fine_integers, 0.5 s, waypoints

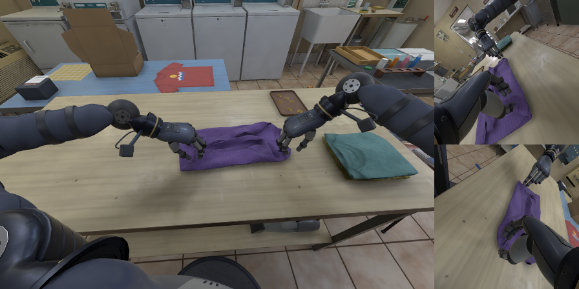R 531 -104 905, 4 -9 -99, -35 93 -10, 27, tips 15 26 124, 24 68 125, 6 68 125, -10 40 66, -22 40 59. L 404 195 905, 11 -24 -97, -39 88 -26, 21, tips 15 -29 124, 23 -65 125, 6 -65 125, -10 -40 66, -22 -39 59. Base. Head 18 48. Camera 125 25 1310, 64 21 -74, 31 -95 0
53137,-10377,90459,-5531,30658,-1540,2720,1498,2590,12429,2392,6798,12536,608,6822,12520,-996,4017,6561,-2184,3955,5909,40404,19519,90477,-6276,29949,-3960,2070,1478,-2899,12398,2318,-6481,12497,617,-6457,12481,-987,-3992,6598,-2158,-3880,5949,0,0,0,3157,8369

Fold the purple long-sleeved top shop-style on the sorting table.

53059,-10384,88464,-6184,30574,-1652,2722,1514,2584,12427,2390,6804,12534,606,6829,12517,-1001,4016,6572,-2135,3972,5864,40356,19513,88655,-6148,29988,-3966,1682,1579,-3399,12298,2318,-6381,12497,617,-6257,12481,-987,-3992,6498,-2058,-3880,5849,-1,1,-3,3141,8369
